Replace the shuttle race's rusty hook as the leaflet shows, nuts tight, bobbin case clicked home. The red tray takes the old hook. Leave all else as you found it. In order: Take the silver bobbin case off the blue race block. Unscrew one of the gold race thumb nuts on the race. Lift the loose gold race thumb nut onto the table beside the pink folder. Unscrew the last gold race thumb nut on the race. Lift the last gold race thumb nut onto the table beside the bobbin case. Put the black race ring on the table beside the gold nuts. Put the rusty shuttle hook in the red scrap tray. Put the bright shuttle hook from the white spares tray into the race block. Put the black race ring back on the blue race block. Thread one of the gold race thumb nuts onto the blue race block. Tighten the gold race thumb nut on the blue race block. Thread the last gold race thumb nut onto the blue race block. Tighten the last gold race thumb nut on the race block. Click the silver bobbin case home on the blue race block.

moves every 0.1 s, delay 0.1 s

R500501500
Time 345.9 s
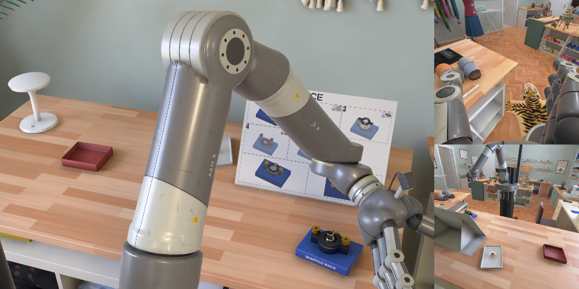C532 R585667410549529418414501449152t500408676i530590678m500590678r470590678e495577428

B500500502
B500500507
B500500515
B501500522
B501500529
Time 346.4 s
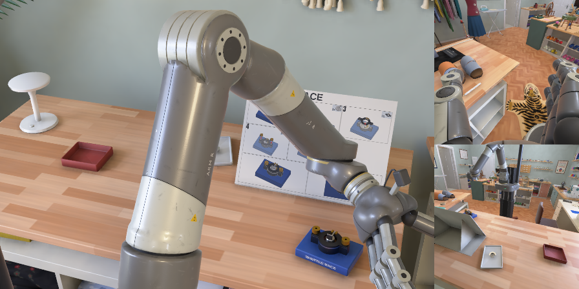C532 R583667413551529419415501447152t500408676i530590678m500590678r470590678e494577429

B501500536
B501500542
R499501500 B501500548
B501500554
B501500559
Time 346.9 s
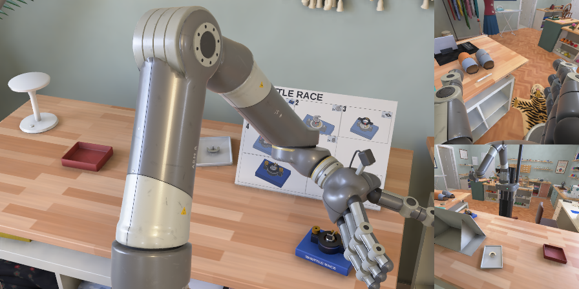C532 R575667432563529428425501434152t500408676i530590678m500590678r470590678e485577433

R500501501 B501500564
B502500569
B502500573
B502500575
B502500577
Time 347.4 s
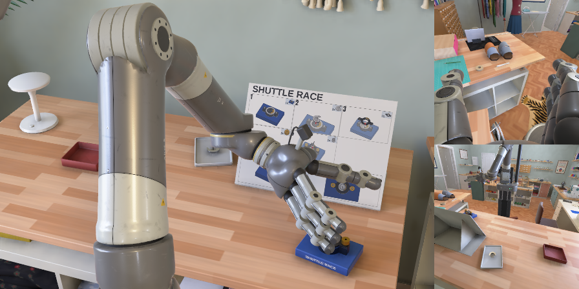C532 R554667459580529447445501417152t500408676i530590678m500590678r470590678e468577436

B502500579
R499502500 B502500581
B502500583
R500501500 B502500583
B502500580
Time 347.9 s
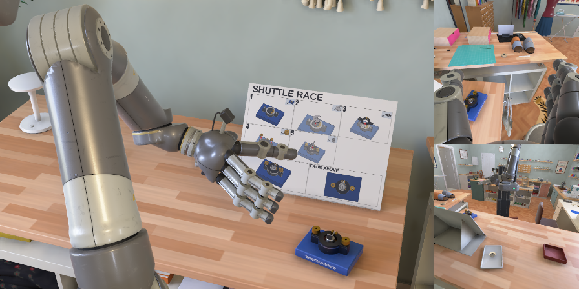C532 R522667483592529474473501404152t500408676i530590678m500590678r470590678e447577435

B502500580
B502500579
B502500577
B502500574
B502500570
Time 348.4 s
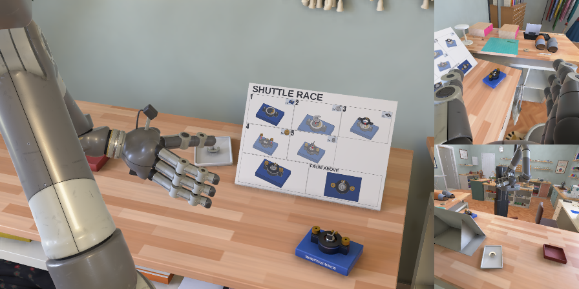C532 R485667496596529503503501400152t500408676i530590678m500590678r470590678e428577427

B502500565
B501500561
B501500556
B501500550
R501501500 B501500544
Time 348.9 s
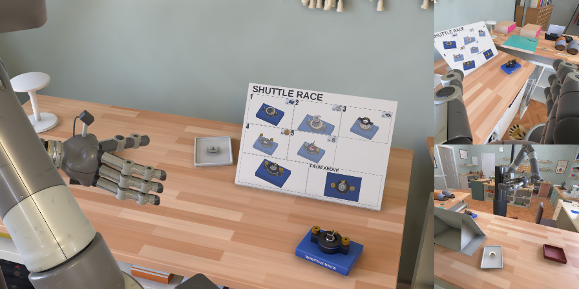C532 R455667497592529526526501404152t500408676i530590678m500590678r470590678e415577417

B501500538
B501500531
B501500524
R501502501 B501500517
B500500510
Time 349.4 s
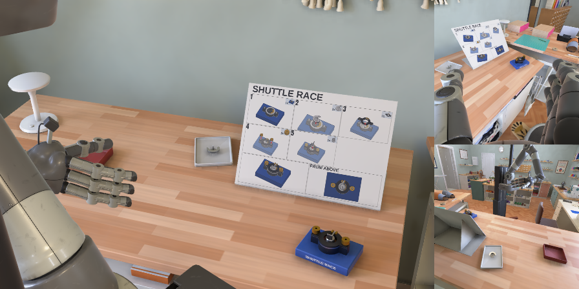C532 R439667495588529537538501408152t500408676i530590678m500590678r470590678e409577410

B501500504
R501501500 B509500500
B521500499
B533500500
B544500500
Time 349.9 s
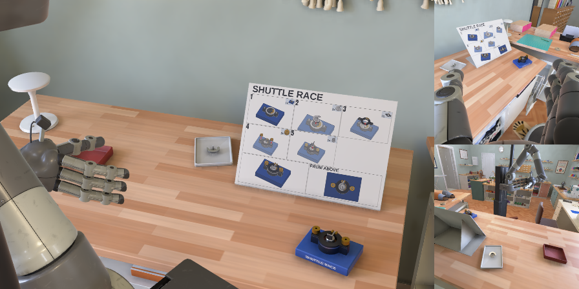C532 R434667499588529538539501408152t500408676i530590678m500590678r470590678e405577412

B553500500
B558500500
B561500500
B561500500
B558500500
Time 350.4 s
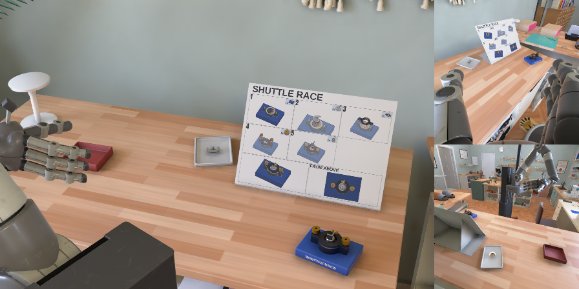C532 R410667519588529538539501408152t500408676i530590678m500590678r470590678e383577431

B552500500
B545500500
B534500500
B521500500
B508500498
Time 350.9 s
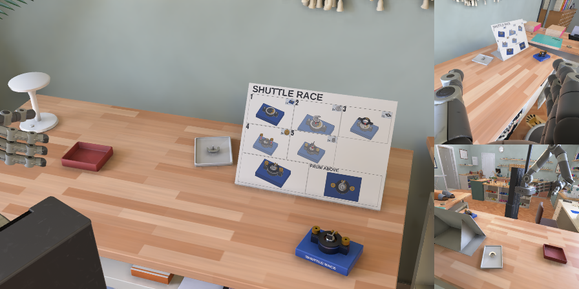C532 R384667534588527538540500408152t500408676i530590678m500590678r470590678e364577449

B501500492
B499500483
B501500473
R492502504 B503500463
B506500454
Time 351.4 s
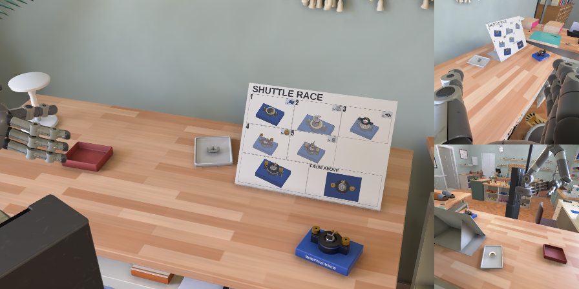C532 R400667538589531533535501406152t500408676i530590678m500590678r470590678e367574453

R483500498 B508500447
B510500441
R491500498 B512500436
B515500432
R509489479 B515500427
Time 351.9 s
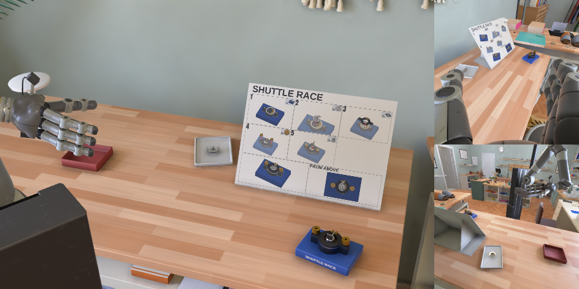C532 R418670549595529513514499401152t500408676i530590678m500590678r470590678e371575463

B514500423
B514500421
B515500420
B516499420
B515499421
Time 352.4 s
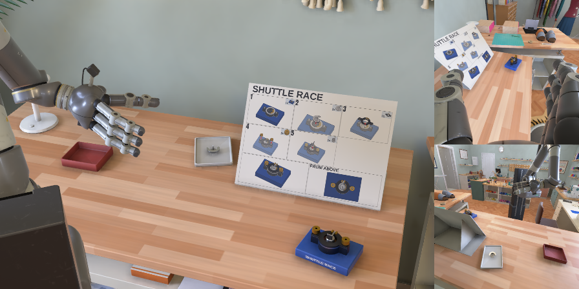C532 R453667544595529485484501401152t500408676i530590678m500590678r470590678e384572477

R506499495 B512500426
B511499421
B512499429
B512499441
B510499449
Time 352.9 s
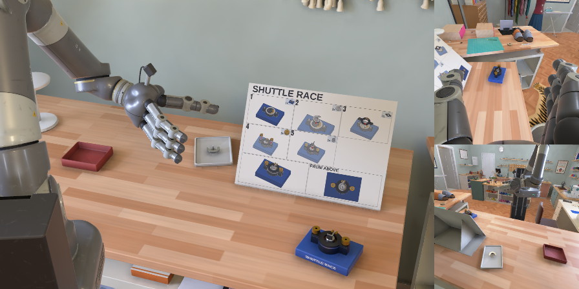C532 R482667534587529460458501409152t500407676i530590678m500590678r470590678e397575494

B507499457
R507504503 B506499466
B505500475
R495500500 B503500485
hold
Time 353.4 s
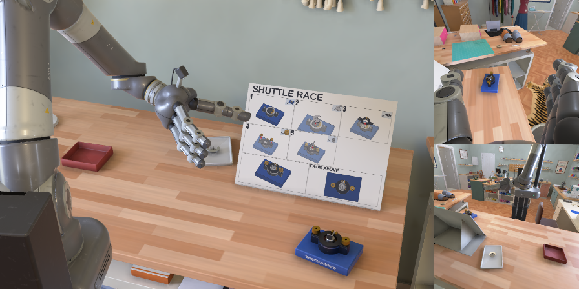C532 R498668527580529448446500416152t500407676i530590678m500590678r470590678e408577502

hold
hold
hold
hold
hold
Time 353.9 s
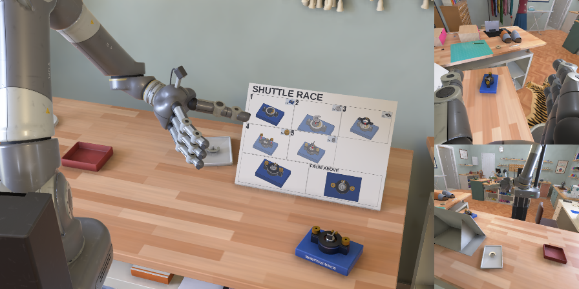C532 R496667525580529448445501416152t500407676i530590678m500590678r470590678e408576501

hold
hold
hold
hold
R497500499
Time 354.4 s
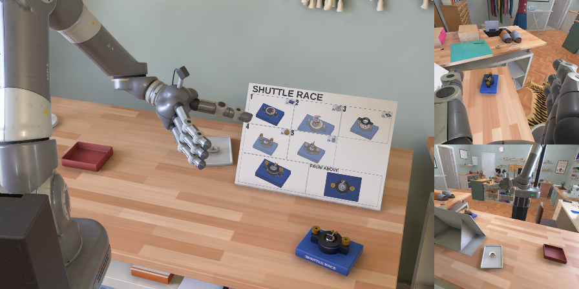C532 R498667526580529448445501416152t500407676i530590678m500590678r470590678e408577503

Ri500506497r500506497
Ri500517492r500517492
Ri500524487r500524487
Ri500526483r500526483
Ri500519486r500519486
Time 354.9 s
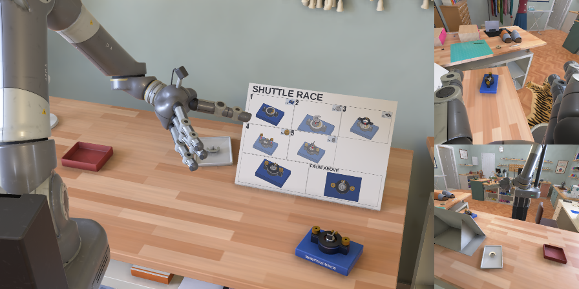C532 R497667526580529448445501416152t500407676i530610668m500590678r470610668e408577503

hold
hold
hold
R506505501506502498500t500504500m500496500
R513509502514504496500t500512500m500488500
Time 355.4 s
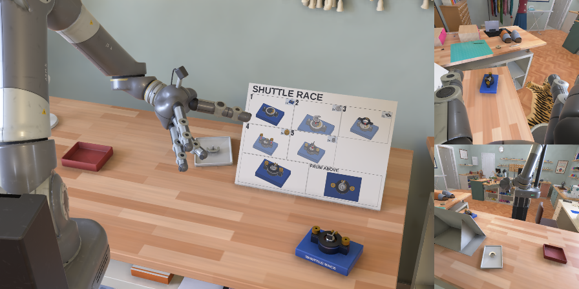C532 R497667526580529448445502416152t500408676i530625657m500590678r470625657e408577503

R521514505521505495500
R527517506527507494500t500510499m500490499
R529519506531510493500t500508499m500489499
R531520505533511493500t500507500m500489500
R532520504533512493500t500507500m500488500
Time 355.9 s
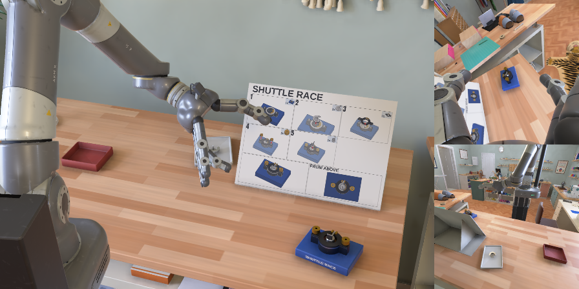C532 R511676529577543453437545437125t500423676i530625657m500571678r470625657e415579505

R532520502533513494500t500507500m500487500
R531519501533514495500t500507500m500488500
R531518498533515496500t500508500m500488500
R530518496533516496500t500508499m500488500
R528517494532517497500t500509499m500488500
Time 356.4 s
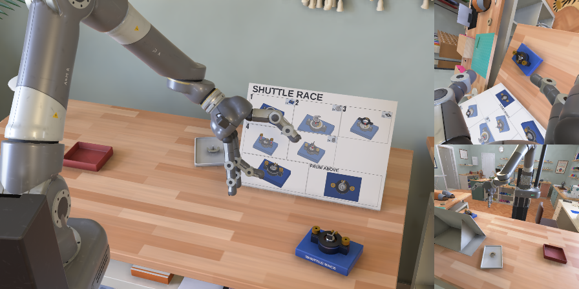C532 R528687530571561464434575496097t500433676i530625657m500553678r470625657e426580505

R526516493531518498500t500510500m500488500
R525516491531519499500t500510500m500488500
R523515489530520500500t500510500m500488500
R521514487529521500500t500510500m500488500
R518513486529522501500t500512500m500488500
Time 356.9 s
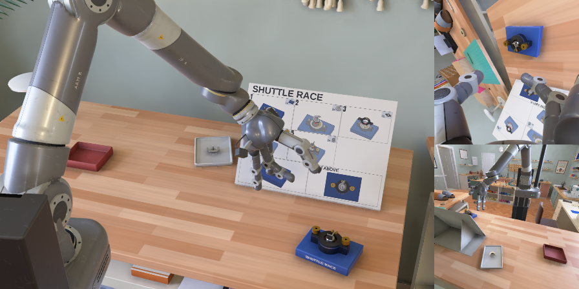C532 R543696526563575478448561561065t500446676i530625657m500535678r470625657e436580501

R515513485529523502500t500512500m500488500
R512512483528523503500t500512500m500488500
R509510482527524504500t500512500m500495500
R505508482526525505500t500512500m500495500
R501508482525525506500t500512500
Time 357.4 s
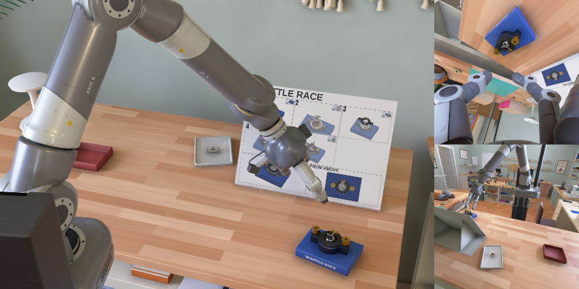C532 R552704519552585494486516598034t500463676i530625657m500520678r470625657e446579493

R499508481524525507500t500512500m500498500
R497506481524525508500t500512500
R495505483522524509500t500504498i500499501m500492497r500499501
R495504484519522508500t500503500i500499500m500499500r500499500
R495503488514517507500t500504499m500495498
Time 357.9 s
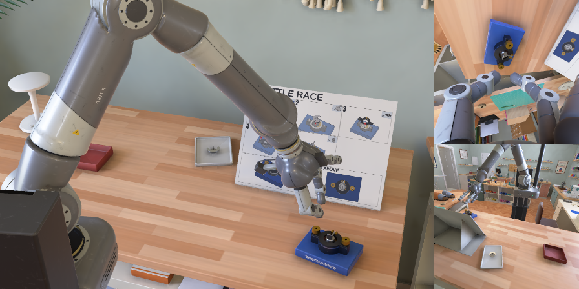C532 R553708511540591510534475591014t500477675i530624657m500514677r470625657e455576477

R495503492509511505500t500510497i500497503m500489495r500497503
R496502495505505503500t500499500i500504497m500502500r500504497
Rt500500501m500507502
Rt500498502m500509504
Ri500503497r500503497
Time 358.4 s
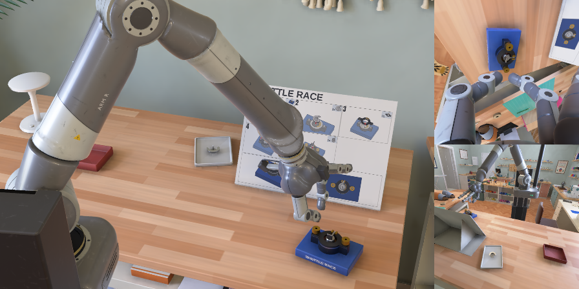C532 R552709508536592515548468581011t500480675i530622659m500515677r470622659e458575469

hold
hold
R497500498i500504497r500503497
R496500498
Ri500502498r500504496
hold
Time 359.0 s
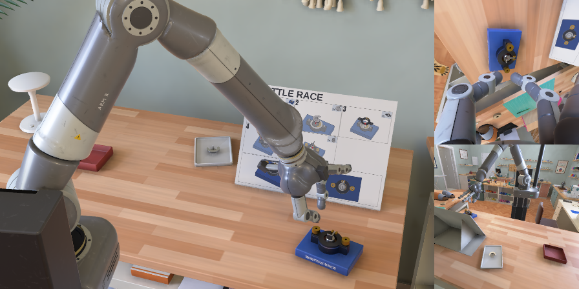C532 R551709508536592515548468581014t500480676i530624657m500517678r470622659e457575468

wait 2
R498500500 B500500499
B500500497
R497501500 B500500496
R497501501500499500500 B500500495
R496500503 B500500493
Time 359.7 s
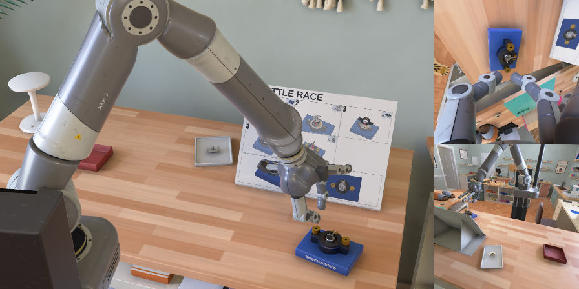C532 R551709507536592515549468581014t500480676i530625657m500517678r470622659e457575468

R496500503500499499500 B500500491
R495500504 B500500490
R494501507500498500500 B500500489
R493501509 B500500488
R493500509500498500500 B500500487
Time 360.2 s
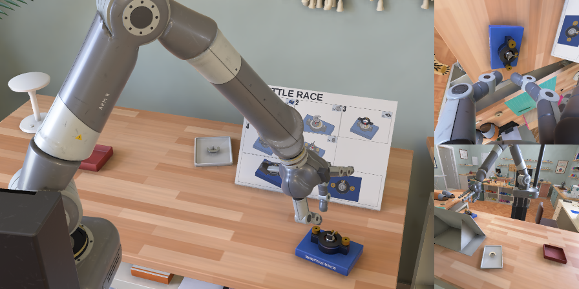C532 R552709506536592514549468581014t500480676i530625657m500517678r470622659e457575467

R493500510500497500500 B500500486
R492501512500497500500 B500500484
R491501513500498500500 B500500483
R491500514500497500500 B500500483
R490499515500496500500 B499500483
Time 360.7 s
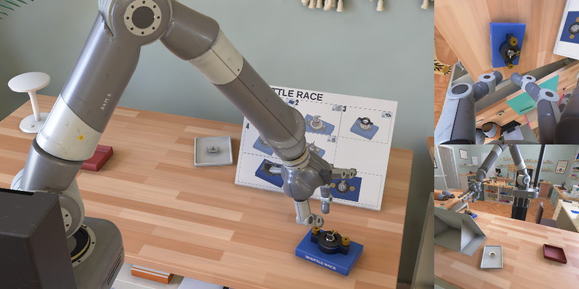C532 R553709504537592513551468580014t500480676i530625657m500517678r470622659e458575467

R489499514501496500500 B499500483
R488498513501496500500 B499500483
R487495511501497500500 B498500482
R488495510501497500500 B498500479
R497501511501496500500 B499500477
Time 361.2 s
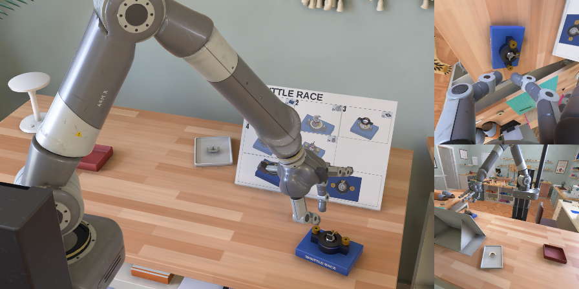C532 R550708505537592513551468580014t500480676i530625657m500517678r470622659e458573464

R504507513501496501500 B501500475
R499505514501496501500 B502500473
R487498518501496500500 B501500474
R483497522501495500500 B501500475
R488501522501495500500 B501500476
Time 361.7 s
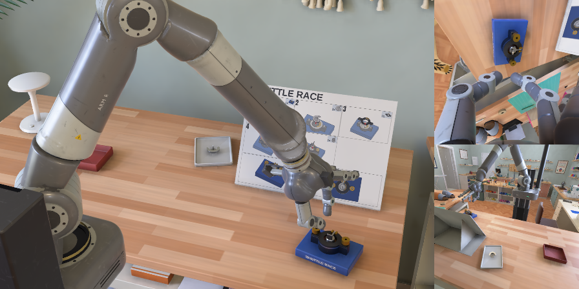C532 R553709502537592513551468579014t500480676i530625657m500517678r470622659e460574461

R491503522500495501500 B501500475
R487501522500495501500 B501500475
R486500522501495500500 B500500476
R488501522501495500500 B500500476
R489501521501495501500 B500499476
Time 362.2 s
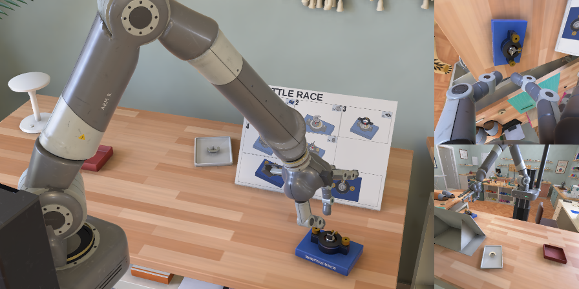C532 R554709502537592513551468580014t500480676i530625657m500517678r470622659e460573461

R489501521501495501500 B500499476
R488501521500495500500 B500499477
R489500520500495500500 B500499478
R493502520501496500500 B499499474
R504508515501497501500 B499499474
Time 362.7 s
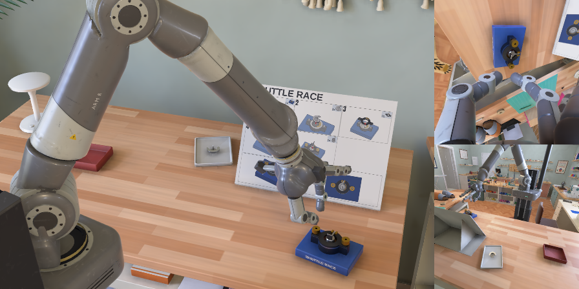C532 R549707504538591513550468580014t500480676i530625657m500517678r470622659e462573462

R514512514501496503500 B500499479
R516514518501495503500 B500499482
R511513520500495502500 B501499483
R496504519499496501500 B501499483
R492499508499498500500 B500499484
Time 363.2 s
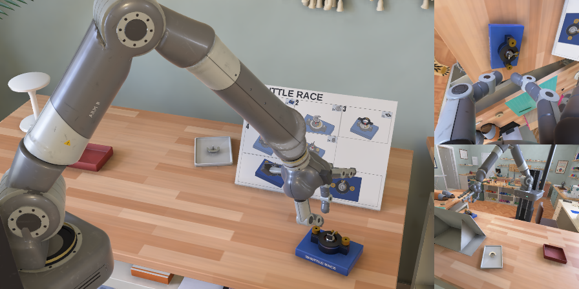C532 R553709506536592515550467580014t500480676i530625657m500517678r470622659e472579459

R499502502499499500500 B499499484
R508505490 B501499483
R506503488499501501500 B502499483
R504501485 B502499485
R505501485499502500500 B502499487
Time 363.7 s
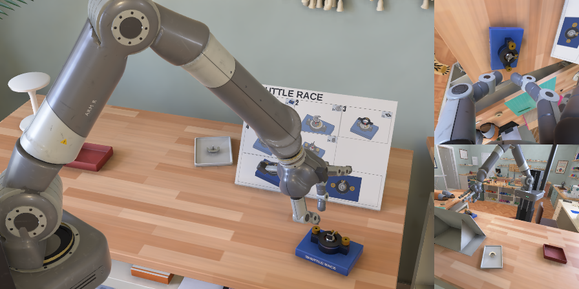C532 R551709506537592514549468581014t500480676i530625657m500517678r470622659e472579459

R507502486 B502498489
R507503486499503501500 B502498491
R507502484499503501500 B501498494
R507502483499502501500 B500498495
R507502482 B500498496
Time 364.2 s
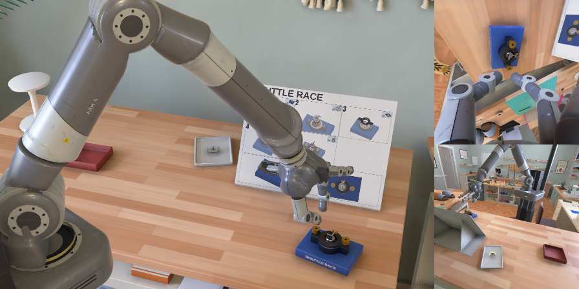C532 R552709506537592514550468581014t500480676i530625657m500517678r470622659e472578459

R508502481 B500498497
R508502482499503500500
hold
R510502477
R511503476
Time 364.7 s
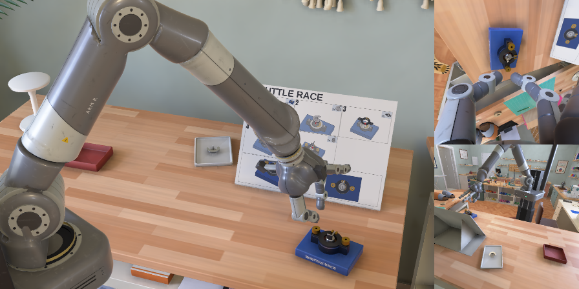C532 R551709507537592514549468581014t500480676i530625657m500517678r470622659e471578460

R511503476
hold
hold
hold
R512503477499504501500 B500500500
R512507486499503504500
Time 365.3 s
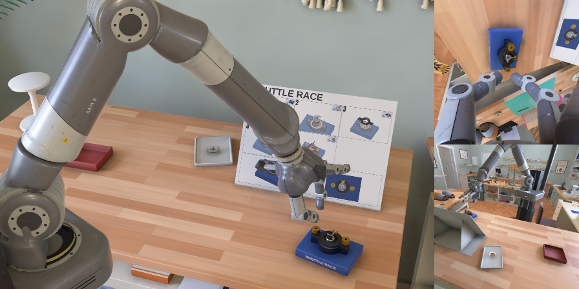C532 R551709507537592514549468581014t500480676i530625657m500517678r470622659e471578460

R512513495498501508500
R516519502498500511500
R519524506498500514500
R519525510497499515500
R518524511496499514500
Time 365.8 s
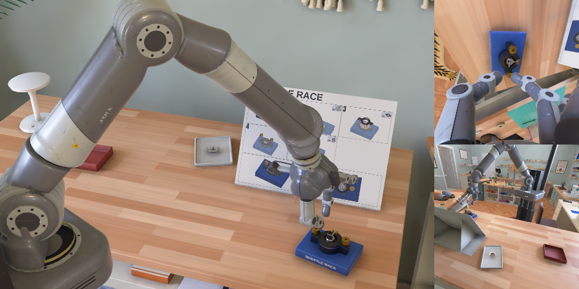C532 R555716509522597512553478582014t500480676i530625657m500517678r470622659e482587461

R514519509497499511500
R510513505499499507500
R506506502500500504500
hold
R503502501
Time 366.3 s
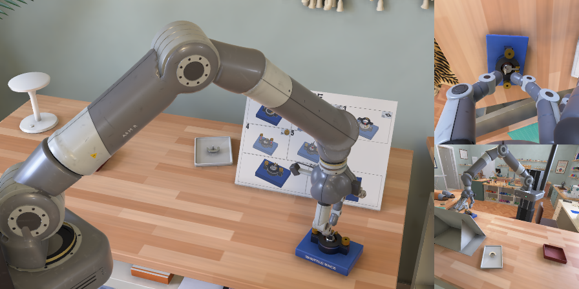C532 R561724512504600508555491583014t500480676i530625657m500517678r470622659e494600465

hold
hold
hold
R503502501
R505502501
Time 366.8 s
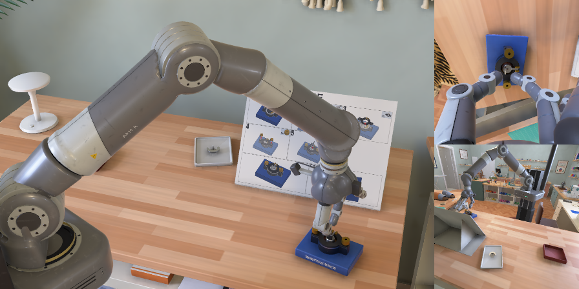C532 R561724512504600508555490583014t500480676i530625657m500517678r470622659e494600464

R507503501
hold
hold
hold
R502509501499499500500
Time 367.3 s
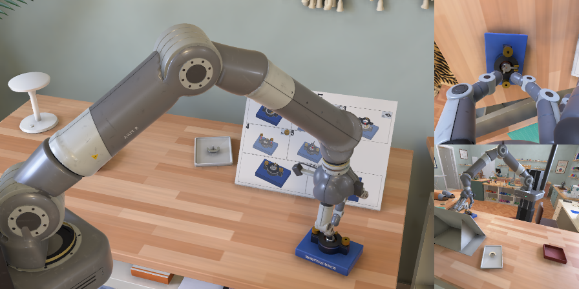C532 R562724512504600508555491583014t500480676i530625657m500517678r470622659e495601465

R501517502499499499500
R501519502
R502516501
R502510500
hold
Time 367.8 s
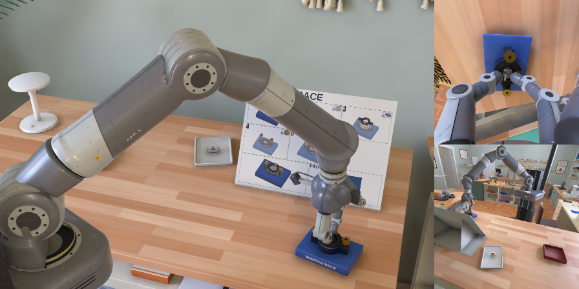C532 R561731512505600508554490583013t500481676i530625657m500517678r470622659e497604466

hold
Rt500504500m500495500r500503497
hold
Rt500504500m500494500
Rt500504500m500494499r500503497
Rt500499500m500494499
